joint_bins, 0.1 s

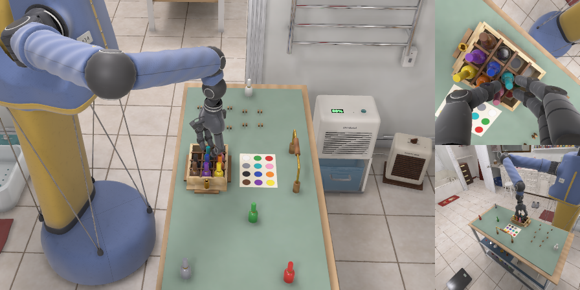R joints 111 34 -120 119 -66 11 32, 644 -143 90, -7 3 -100, -76 64 7, 24, tips 0 -24 176, 15 24 178, -15 22 177. Torso joints 690. Base. Camera 1113 -1448 1309, -24 71 -66, 95 32 0

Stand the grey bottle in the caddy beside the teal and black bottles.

128 128 128 128 128 128 128 42 128 128 128 128 128 128 128 129 128 128 128 128 128
